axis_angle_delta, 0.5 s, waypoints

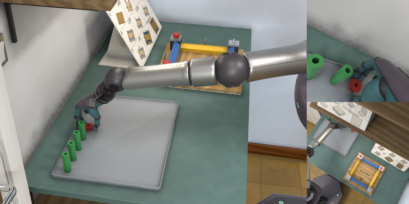R 826 116 823, -1 0 -100, 95 -32 -1, 35, tips 15 22 125, 24 72 125, 7 72 125, -10 41 66, -22 39 60. Base. Camera 411 1270 1755, 14 -81 -57, -99 -17 0

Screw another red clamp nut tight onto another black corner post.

position: 0.0 0.0 -0.2; rotation: 0.59 -0.78 -0.19 0.1; gripper: 2.4; thumb: 0.0 0.6 0.0; index: 0.0 -0.4 0.0; middle: 0.0 -0.5 0.0; ring: 0.0 0.0 0.0; little: 0.0 0.0 0.0
